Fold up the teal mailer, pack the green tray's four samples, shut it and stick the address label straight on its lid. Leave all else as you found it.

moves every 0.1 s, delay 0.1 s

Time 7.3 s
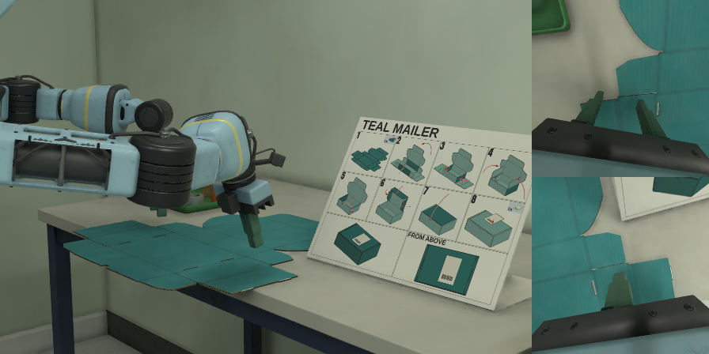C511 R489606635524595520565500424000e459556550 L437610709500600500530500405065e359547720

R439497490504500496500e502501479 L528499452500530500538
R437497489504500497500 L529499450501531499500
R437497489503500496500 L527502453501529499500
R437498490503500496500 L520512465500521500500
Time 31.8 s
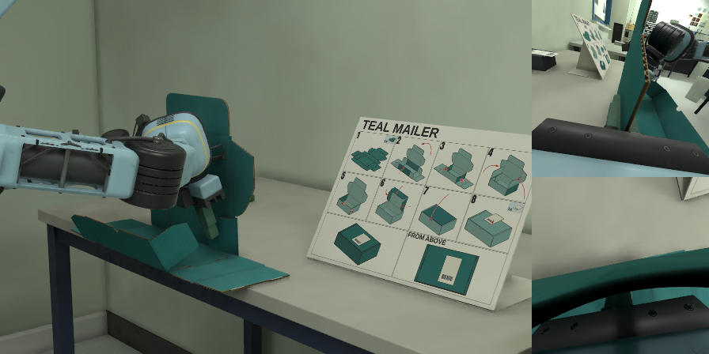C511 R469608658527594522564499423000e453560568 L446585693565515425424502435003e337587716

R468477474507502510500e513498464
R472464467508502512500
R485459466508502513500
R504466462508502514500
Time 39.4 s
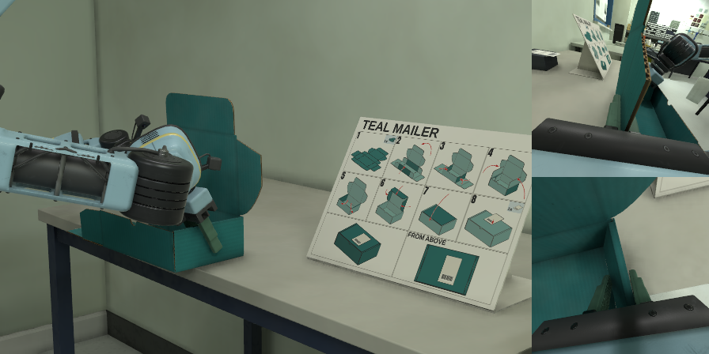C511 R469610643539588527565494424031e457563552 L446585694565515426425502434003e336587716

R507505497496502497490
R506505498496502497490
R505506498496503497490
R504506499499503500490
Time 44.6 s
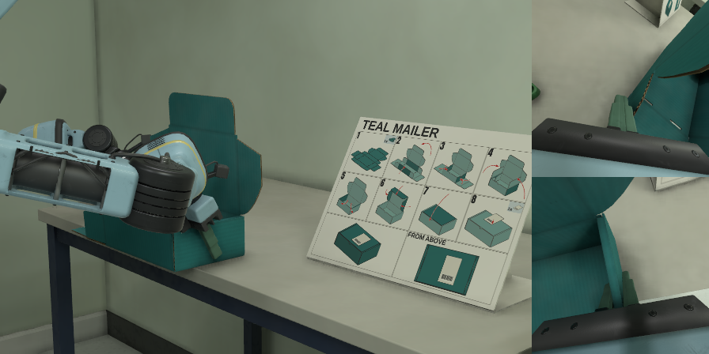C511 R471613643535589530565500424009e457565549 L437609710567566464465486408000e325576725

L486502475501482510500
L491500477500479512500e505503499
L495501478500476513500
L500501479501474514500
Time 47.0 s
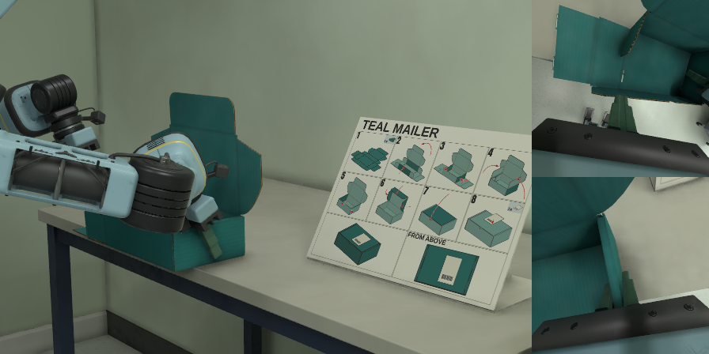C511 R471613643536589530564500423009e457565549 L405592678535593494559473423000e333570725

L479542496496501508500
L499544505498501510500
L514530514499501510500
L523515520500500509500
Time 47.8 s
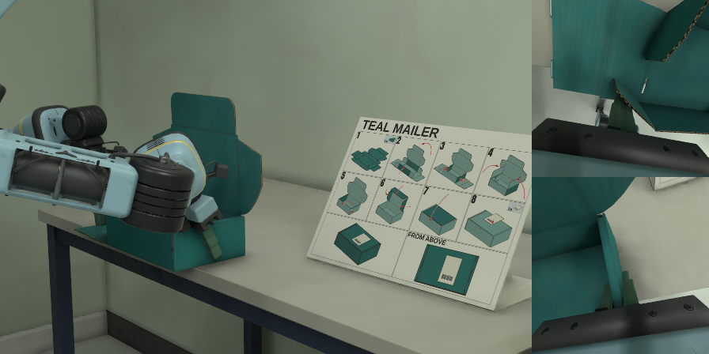C511 R471613643536589530564500423009e457565549 L411610685511599492563487423000e335576723

L534500489505500508500e548487486
L529499481505500506500e543481487
L522499473503500503500e535482488
L513499468501500501500e526491488
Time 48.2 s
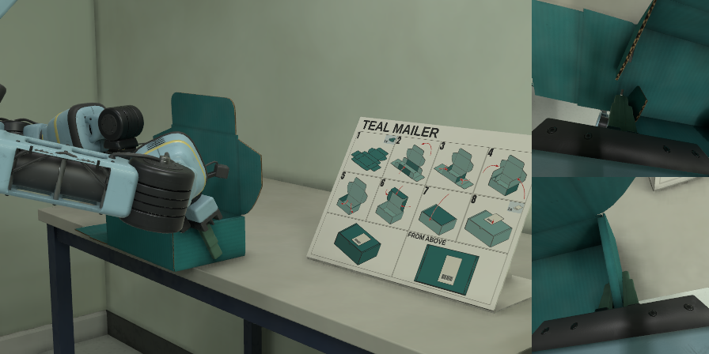C511 R471613643536589530564500423009e457565549 L424610680501600499563499423000e355571717

L504500466e518501488
L499500472e512504490
L499501487e505502495
L500501497
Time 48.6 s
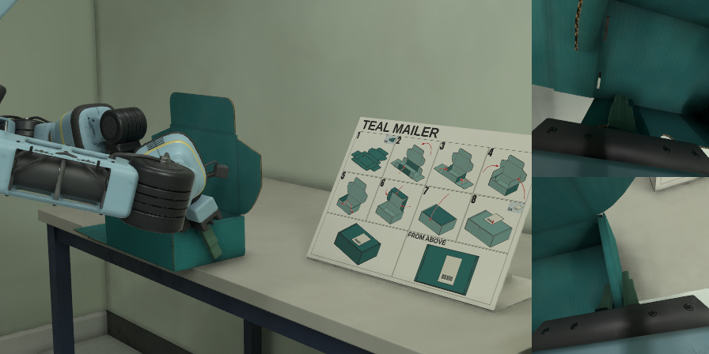C511 R471613643536588530564500423009e457565549 L426610667500600500563500423000e364569712

hold
hold
L507480512496497495500
L512461524492493490500
L500456533490492488500
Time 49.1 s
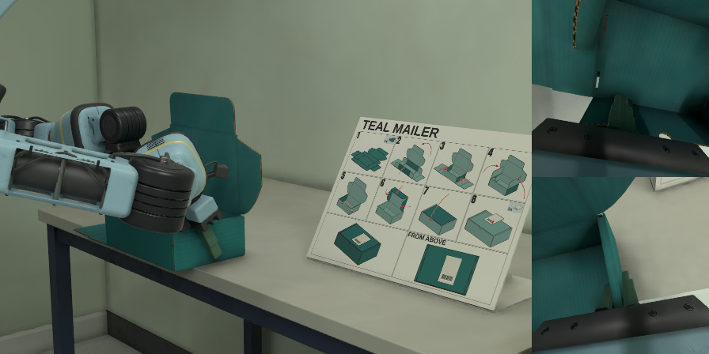C511 R471613643536588530564500423009e457565549 L427607669503600498565496424000e363569713

L482464535490493488500
L468479538490493488500
L460494540490492488500e422499526
L457506540490492488500e412497519
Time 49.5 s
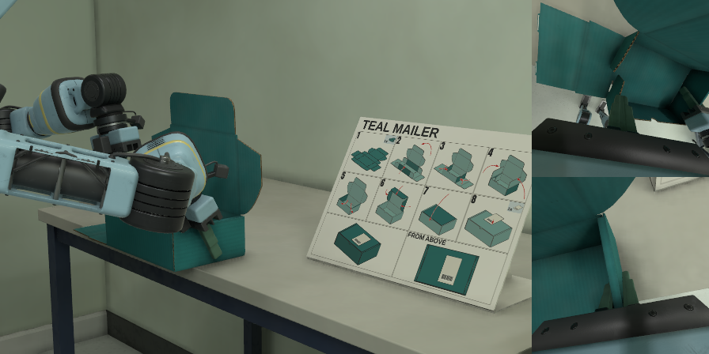C511 R471613643536588530564500423009e457565549 L421592683522596484570473434000e344565724

L456512539491493488500e409491510
L455516538491493489500e410480501
L455519537490493489500e414467493
L459524534490493488500
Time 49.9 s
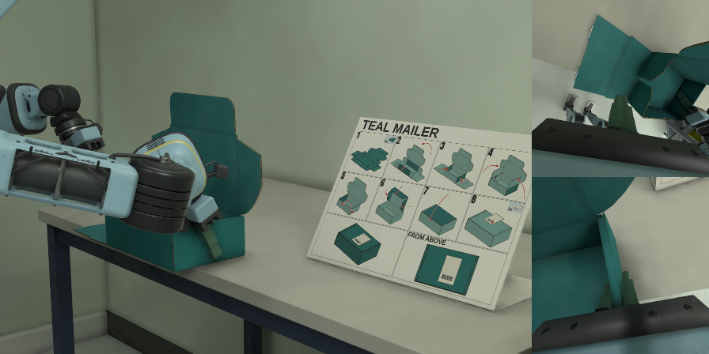C511 R471613643536589530564500424009e457565549 L403596700540588475570453447000e306561729

L463532530491493488500
L471540523491493488500
L480545515492493489500
L497542499
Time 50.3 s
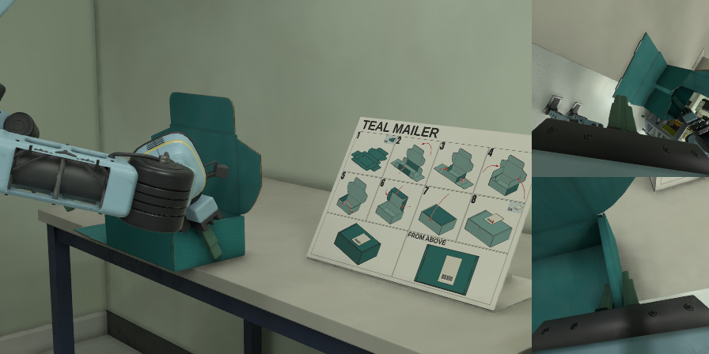C511 R471613643536588530564500424009e457565549 L387610712558575468565434462000e282544724

L513535483499498498500
L522524474
L523512474500500500500
L517490480
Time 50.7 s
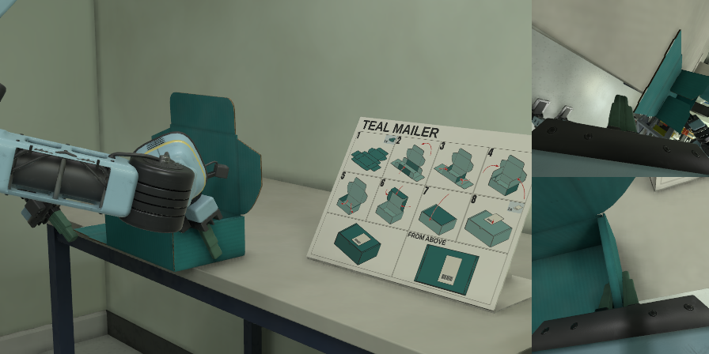C511 R471613643536589530564500424009e457565549 L389625707563570467563429468000e285553725

L510472486
L506460493
L506456495500500500524
L512456494500501500500
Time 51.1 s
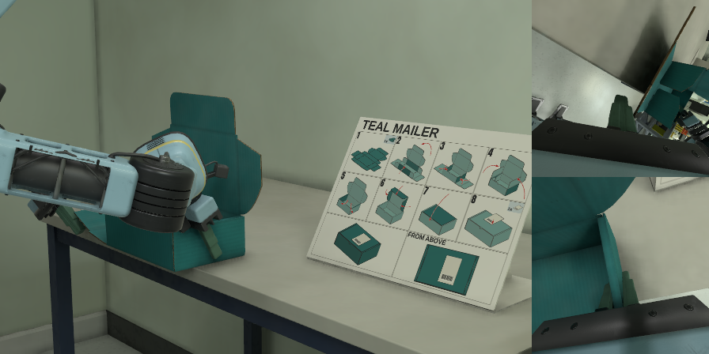C511 R471613643536588530564500423009e457565549 L395616701563570468563429468000e287553725

L518460491501503502500e514505505
L525465488504509506500e534520509
L528471487507516511522e556530510
L534477485510519514500e577530508
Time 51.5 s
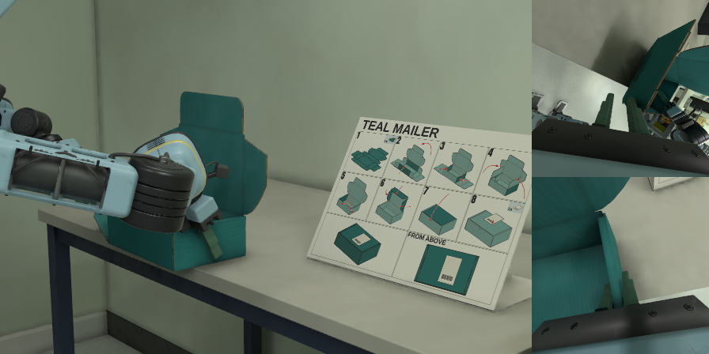C511 R471613643536589529563500422009e457565549 L401598697558574466563433462024e293555727

L540484483513519515500e591520502
L543490481514517515517e593508495
R500502501 L541497482514513515500
L534506485515508515515
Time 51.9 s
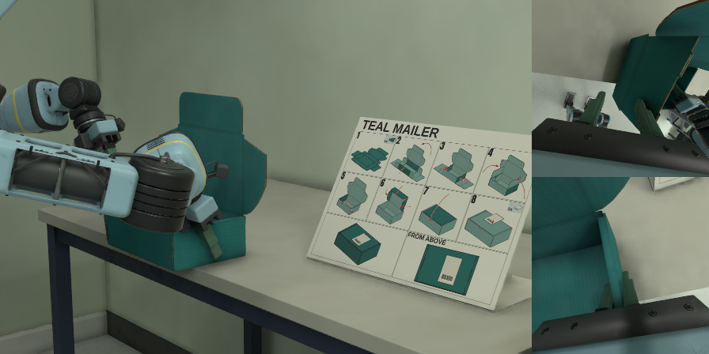C511 R471613643536589529563500423009e457565549 L417591691532589468561455435060e329564728

L524517488517503515500
L516525492519500512500
L511531496521499507500
L510529497519498501475
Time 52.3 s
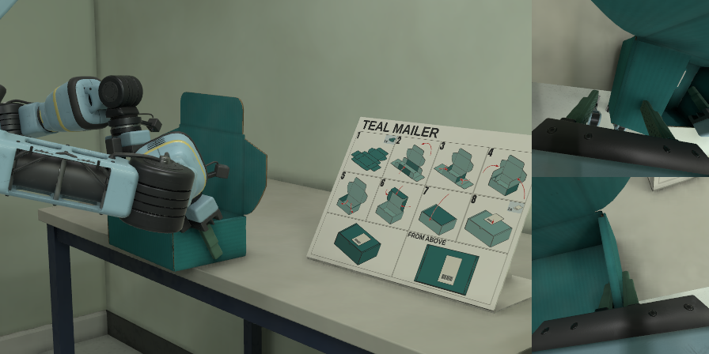C511 R471613643536589529563500422009e457565549 L428596685510599489562485423075e354562720

L512519494512499497500
L512512494508500495472
L509512499507500493500
L506515504508500490468
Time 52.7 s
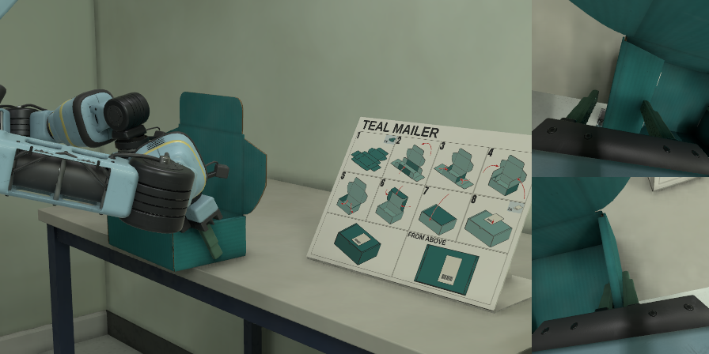C511 R471613643536589529563500423009e457565549 L432604683512599510563500423074e360563716

L505515509510499488500
L505515508510500487490e489506504
L506515507510500488500e490506504
L504515506509500492496
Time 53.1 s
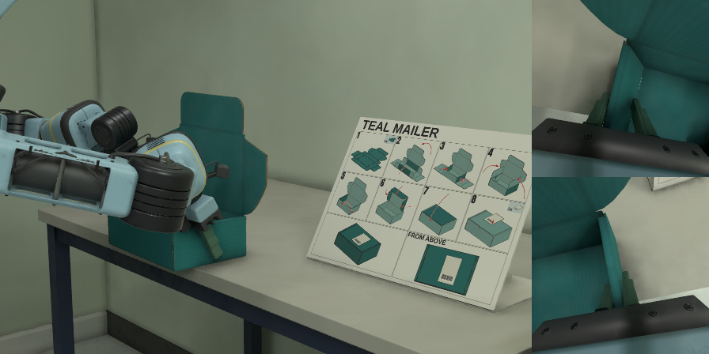C511 R471613643536589529563500422009e457565549 L435609686528593523564500423038e357566718

L501511506509500499500
L499507506507500503490
L496504507504500503500
L494504508502499502490
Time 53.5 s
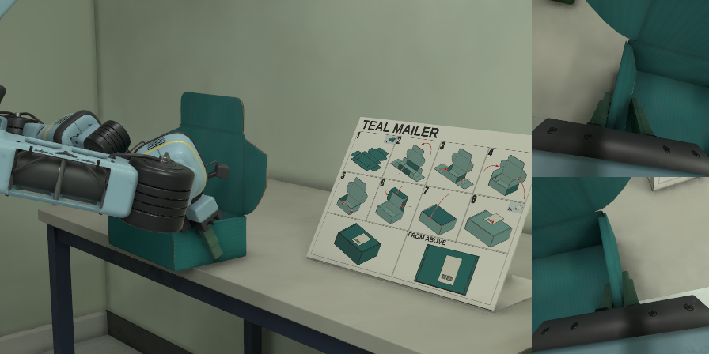C511 R471613643536589529563500423009e457565549 L435612688534588533563505423031e357567718

L495504508502499503490
L496504506503499504490
L497505505504498504490
L498505504502498503490
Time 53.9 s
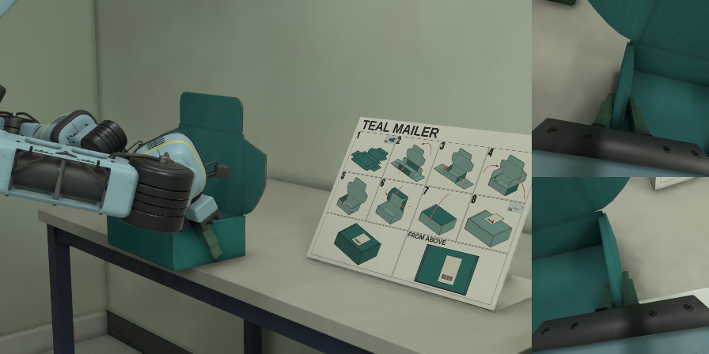C511 R471613643536589529563500423009e457565550 L434612689535588532562504422023e354567719

L499505504499498501490
L500506503497499499490
L500506502499499500492
L500506501501499502493
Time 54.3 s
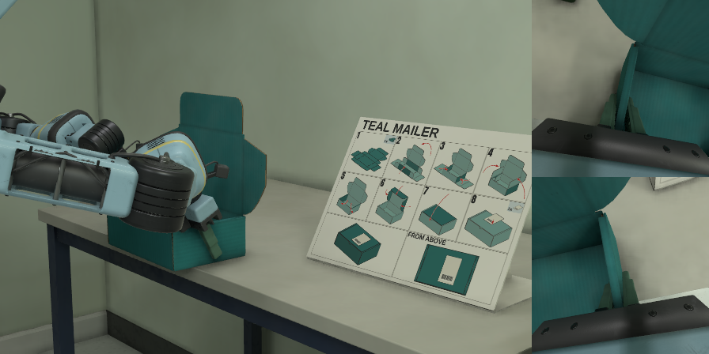C511 R471613643536589529563500423009e457565550 L434612690538588529563498422014e352568720

L501506501501499502494
L501506500500499501495
L501506500500499501495
hold
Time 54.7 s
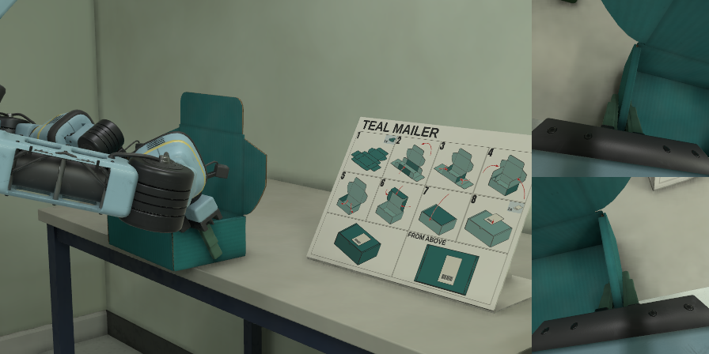C511 R471613643536589529563500423009e457565550 L434612690537588530563499422009e352568720

hold
L501510500499499501508
L501514499
L501517499
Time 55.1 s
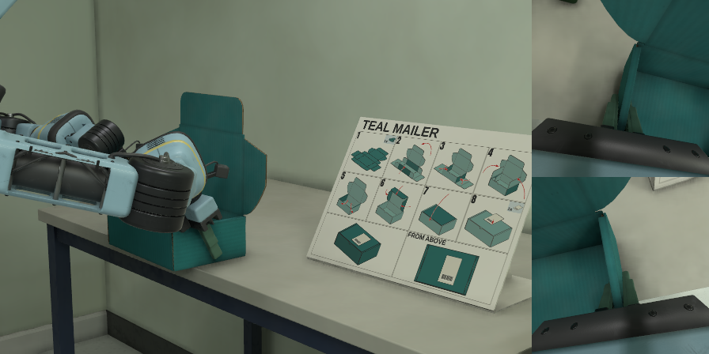C511 R471613643536589529563500423009e457565550 L434612690537588530563500423010e352568720

L501517499
L501516499499500500508
hold
L501514500
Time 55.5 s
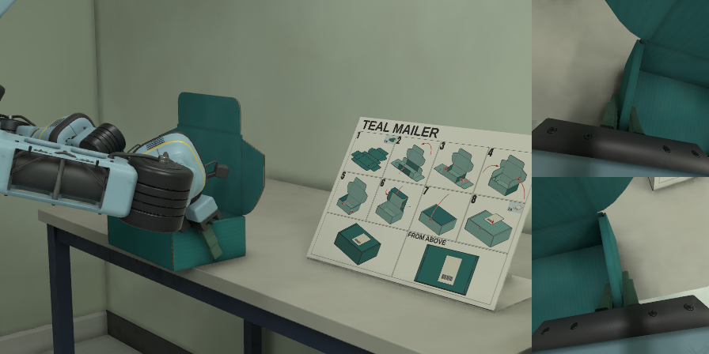C511 R471613643536589529563500422009e457565550 L434614690536588529564499423010e352569719

hold
hold
R501491502 L501499500501500500490e501496501
R501482499 L503486498501501500500e503490502
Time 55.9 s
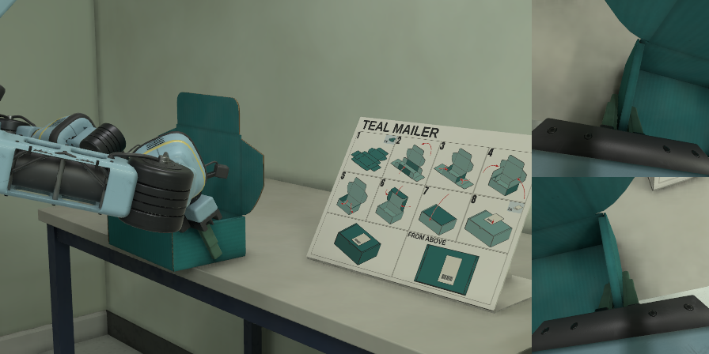C511 R471613643536589529563500422009e457565550 L434614690536589529564500423010e352569719

R501481485501503499500 L511482490501504499500
R500489470500507500500 L518488479500507500500
R501495462500509500500e503497471 L522495473500509500500
R502496465500509500500e503494471 L522496474500509500500
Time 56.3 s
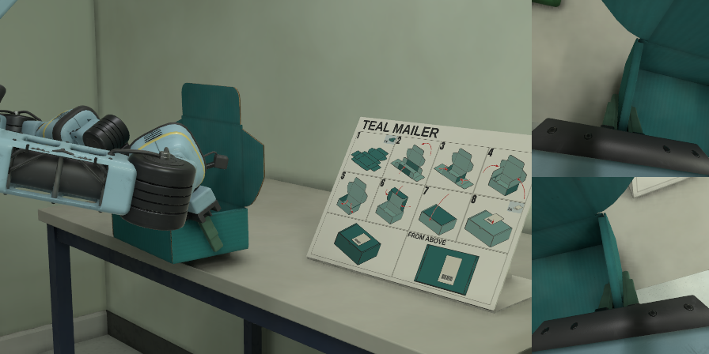C511 R472607634539588526557499418009e458562544 L439609684539588526556500417009e356566718

R500497479e501496482 L514497484500505500500
R499497493500501500500
hold
hold
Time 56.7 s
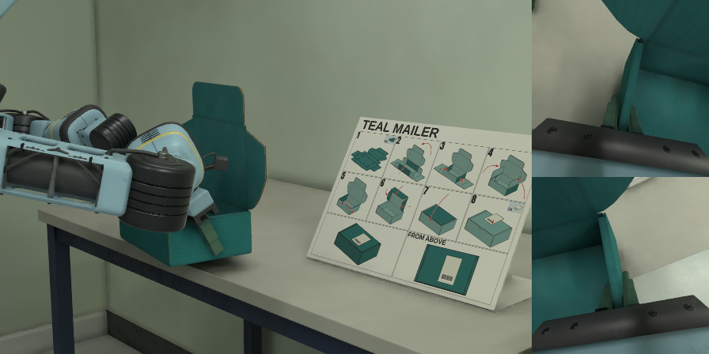C511 R473606626541588523551499414009e459561536 L443608678541588523550500413009e362566715

hold
B501503499
R498499501 B504508498
L501500501 B507514498
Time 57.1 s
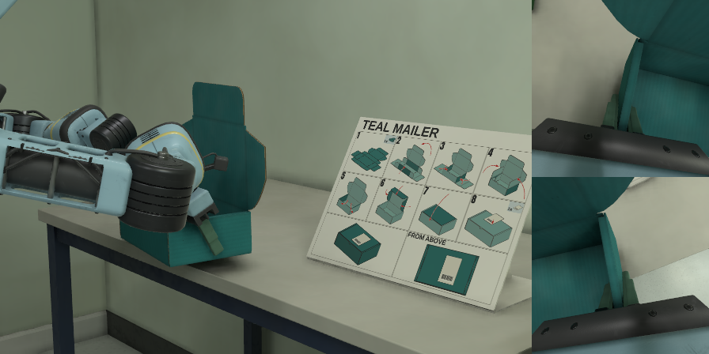C511 R473606626541588523551499414009e459561536 L443608678541588523550500413009e362566715

B510520497
B512525496
B514529496
B516532496
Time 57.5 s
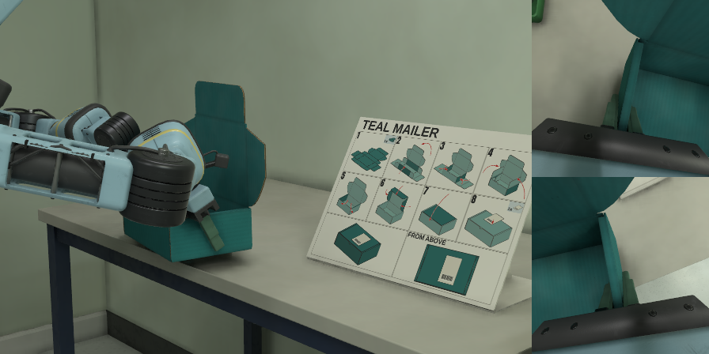C511 R473606635542588522549499413009e458561544 L444609688541588523549500413009e363566723

B517534495
B518536494
B518536494
B517535495
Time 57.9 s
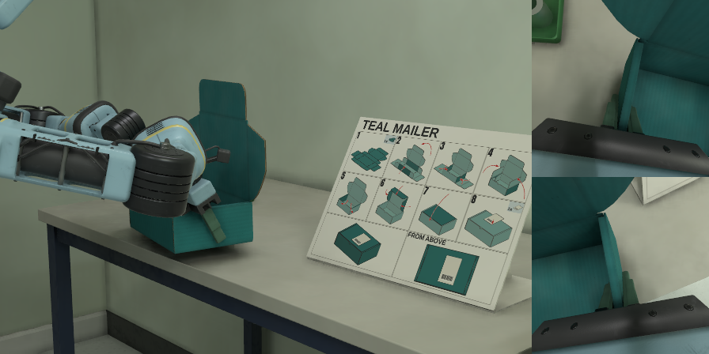C511 R473607650542588522548499412009e457561558 L445609703541588522548500412009e364566739

B516533495
B515530495
B513527496
B511523497
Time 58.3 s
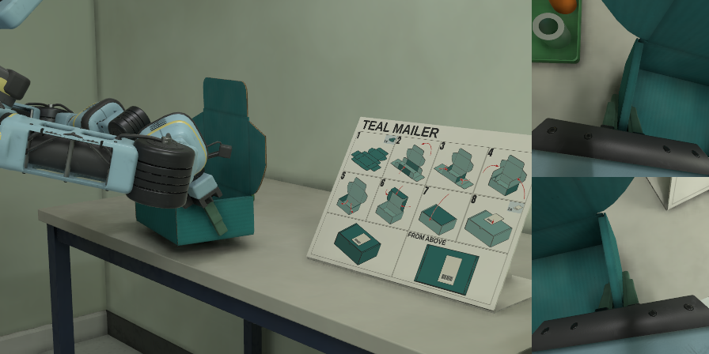C511 R473607663542588521547499412009e456561572 L446609717542588521546500411009e366566755

B508518497
B506511498
B503506499
hold
